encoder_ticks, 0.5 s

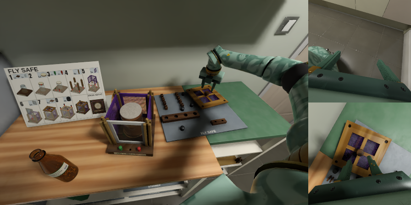R joints 92 70 -93 75 -131 92 43, 511 -576 926, 9 -23 -97, -89 -46 3, 46. L joints -5 26 -55 40 70 -64 17, -97 336 468, -71 -1 -71, 12 98 -13, 110. Torso joints 311. Base. Head -27 44. Camera 150 -37 1350, 64 -32 -70, -45 -89 0
3096,2839,986,2897,553,3097,2538,46,1991,2339,1425,2505,2844,1323,2244,110,311,0,0,2048,1745,2552

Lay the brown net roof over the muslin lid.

3053,2820,1000,2827,572,3041,2586,46,1991,2339,1425,2505,2844,1323,2244,110,311,0,0,2048,1745,2552
